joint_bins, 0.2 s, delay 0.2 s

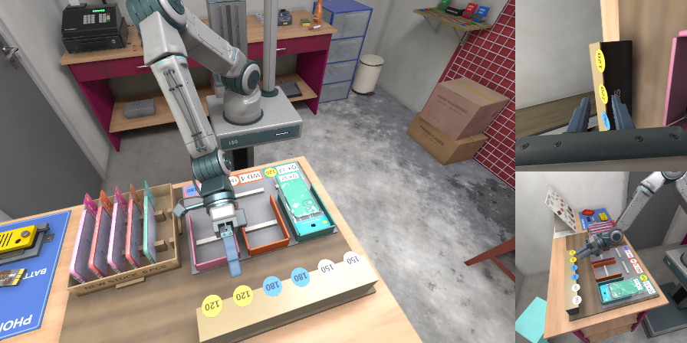R joints 53 44 41 113 -13 -29 68, 701 -159 110, 91 2 -40, -40 -1 -91, 32. Torso joints 516. Base. Camera 899 -163 595, -67 18 -73, 26 96 -1

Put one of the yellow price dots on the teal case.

125 131 126 125 129 128 127 74 128 128 128 128
